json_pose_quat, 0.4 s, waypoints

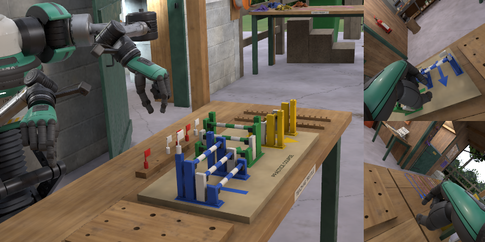R 570 -157 972, 35 -24 -91, 74 -52 42, 12, tips 15 28 124, 15 66 125, 6 43 74, -10 40 66, -21 39 60. L 577 152 1013, 10 2 -99, -93 -35 -10, 8, tips 15 -30 124, 15 -64 126, 7 -43 74, -10 -40 65, -21 -39 59. Base. Camera 1454 -657 1345, -67 68 -30, 73 68 -6
{"right": {"position": [0.570, -0.157, 0.972], "rotation": [0.191, 0.866, 0.451, 0.102], "gripper": 0.012, "thumb": [0.015, 0.028, 0.124], "index": [0.015, 0.066, 0.125], "middle": [0.006, 0.043, 0.074], "ring": [-0.010, 0.040, 0.066], "little": [-0.021, 0.039, 0.060]}, "left": {"position": [0.577, 0.152, 1.013], "rotation": [0.038, -0.820, 0.570, -0.036], "gripper": 0.008, "thumb": [0.015, -0.030, 0.124], "index": [0.015, -0.064, 0.126], "middle": [0.007, -0.043, 0.074], "ring": [-0.010, -0.040, 0.065], "little": [-0.021, -0.039, 0.059]}, "base": [0.000, 0.000, 0.000]}

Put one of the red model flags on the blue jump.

{"right": {"ring": [-0.010, 0.040, 0.065]}, "left": {"position": [0.504, 0.178, 0.955], "rotation": [0.026, -0.820, 0.571, -0.026], "thumb": [0.015, -0.031, 0.124], "middle": [0.006, -0.043, 0.074], "ring": [-0.010, -0.040, 0.066]}}
